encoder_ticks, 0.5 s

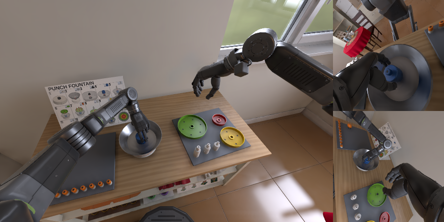R joints 85 48 -68 101 95 -71 -8, 476 -141 1132, 0 1 -100, 50 87 0, 23, tips 15 28 124, 21 65 125, 4 66 125, -12 66 121, -27 68 109. L joints 60 14 -60 43 86 -103 -122, 483 140 848, 0 0 -100, 83 56 0, 62, tips 15 -9 124, 24 -85 126, 7 -86 126, -10 -40 62, -21 -39 58. Torso joints 365. Base. Head 0 46. Camera 76 -1 1458, 69 0 -72, 0 -100 0
3014,2595,1275,3201,3128,1235,1961,23,15,28,124,21,65,125,4,66,125,-12,66,121,-27,68,109,2735,2213,1366,2537,3029,879,664,62,15,-9,124,24,-85,126,7,-86,126,-10,-40,62,-21,-39,58,365,0,0,2048,2048,2569

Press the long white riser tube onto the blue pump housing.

3028,2591,1283,3193,3137,1219,1962,23,15,28,124,21,65,126,4,65,125,-12,66,121,-28,68,109,2723,2198,1400,2674,3039,892,859,58,15,-12,124,24,-83,126,7,-82,126,-10,-40,65,-21,-39,60,365,0,0,2048,2048,2569
